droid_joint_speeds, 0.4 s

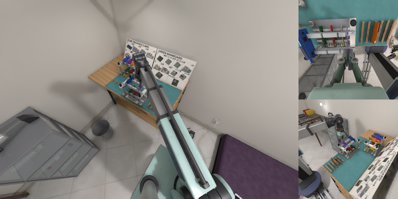R joints -55 100 127 127 0 -100 55, 453 578 230, 1 -1 -100, 0 -100 1, 0. Torso joints 647. Base. Camera 15 210 826, 47 32 -82, 56 -83 0

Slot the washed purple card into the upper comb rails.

[-0.11, -0.05, 0.062, 0.062, 0.00, 0.05, 0.11, 1.00, 0.000, 0.000, 0.000, 0.000]
